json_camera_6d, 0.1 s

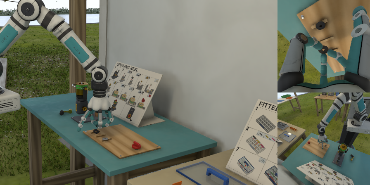R -186 160 1701, -4 97 25, 73 20 -65, 21, tips 0 -19 132, 97 -31 141, 11 15 133, -11 16 132, -94 -30 143. Camera 655, 4 -96 -26
{"arm": {"position": [-0.186, 0.160, 1.701], "rotation": [0.682, -0.159, 0.714, 0.731, 0.203, -0.652], "gripper": 0.021, "thumb": [0.000, -0.019, 0.132], "index": [0.097, -0.031, 0.141], "middle": [0.011, 0.015, 0.133], "ring": [-0.011, 0.016, 0.132], "little": [-0.094, -0.030, 0.143]}}

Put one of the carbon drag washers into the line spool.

{"arm": {"position": [-0.190, 0.109, 1.701], "rotation": [0.682, -0.158, 0.714, 0.730, 0.205, -0.652], "gripper": 0.007, "thumb": [0.000, -0.016, 0.130], "index": [0.094, -0.031, 0.143], "middle": [0.009, 0.012, 0.131], "ring": [-0.010, 0.014, 0.131], "little": [-0.093, -0.030, 0.143]}}
